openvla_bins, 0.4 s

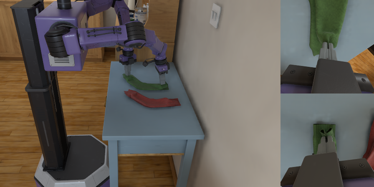R 131 -69 1376, 13 83 55, 21 52 -83, 4. L -79 -128 1462, -4 85 52, -83 26 -49, 3. Base. Camera 1440, 4 -85 -52

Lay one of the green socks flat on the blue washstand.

135 139 142 128 128 128 17 132 137 144 128 128 128 15 128 128 128
